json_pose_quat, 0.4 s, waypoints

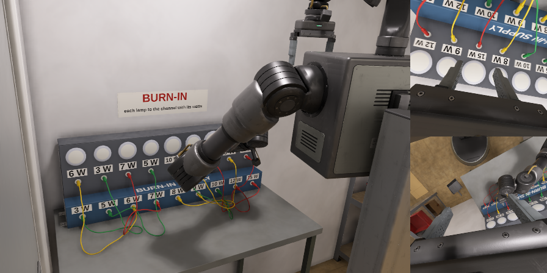R 313 48 634, 0 0 -100, 0 100 0, 110. L 534 210 256, 80 19 -58, -23 97 1, 60. Base. Camera -603 600 712, 92 -23 -32, -23 -97 5
{"right": {"position": [0.313, 0.048, 0.634], "rotation": [0.000, 0.000, -1.000, 0.000], "gripper": 0.110}, "left": {"position": [0.534, 0.210, 0.256], "rotation": [0.458, -0.102, 0.882, 0.056], "gripper": 0.060}, "base": [0.000, 0.000, 0.000]}

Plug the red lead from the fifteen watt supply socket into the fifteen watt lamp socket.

{"done": true}
